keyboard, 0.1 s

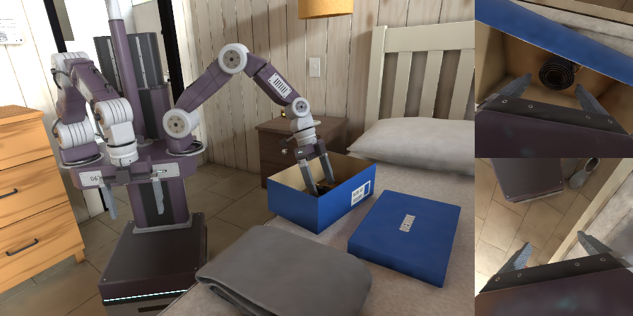R -296 386 659, 0 100 0, 100 0 9, 110. L 238 447 832, 25 91 -34, 68 9 73, 106. Camera 1025, -3 37 93, 100 8 0

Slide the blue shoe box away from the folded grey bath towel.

L> a1 r27 w1
